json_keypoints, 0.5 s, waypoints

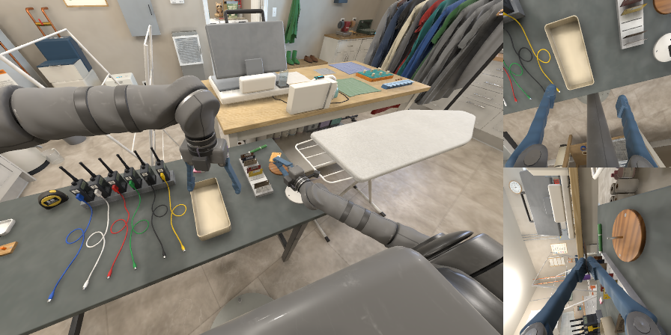R 583 -319 93, 98 13 -14, -12 -13 -98, 0. L 415 -22 232, 0 0 -100, -39 -92 0, 124. Camera 96 -27 628, 65 -23 -72, -33 -94 0
{"right": {"points": [464.9, -334.9, 110.2, 583.9, -318.1, 103.2, 581.4, -320.6, 83.5]}, "left": {"points": [415.4, -22.4, 352.5, 387.6, -88.8, 232.5, 443.1, 44.0, 232.5]}}

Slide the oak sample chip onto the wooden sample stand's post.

{"right": {"points": [465.2, -321.9, 86.8, 584.6, -324.1, 71.0, 580.3, -324.1, 51.4]}, "left": {"points": [415.3, -22.2, 352.4, 387.5, -88.7, 232.4, 443.1, 44.1, 232.3]}}
